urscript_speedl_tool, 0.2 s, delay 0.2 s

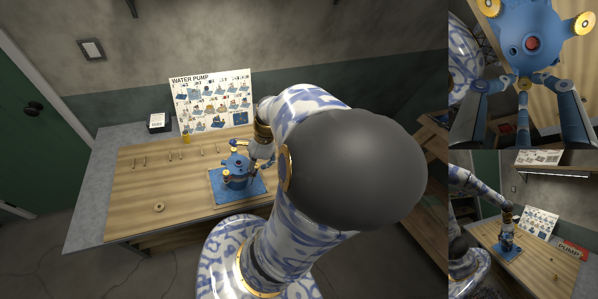R 118 533 369, 1 100 2, 59 -2 80, 31, tips 0 -23 147, 21 12 147, -20 11 146. Base. Camera 704, 0 77 64, 100 0 0

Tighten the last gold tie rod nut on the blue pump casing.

speedl(in_tool([0.002, 0.004, 0.001, -0.02, 0.04, -2.06]), a=5)
rq_move(200)
set_thumb([0.000, 0.000, 0.000])
set_index([0.000, 0.000, 0.000])
set_middle([0.000, 0.000, 0.000])
set_base([0.000, 0.000, 0.00])
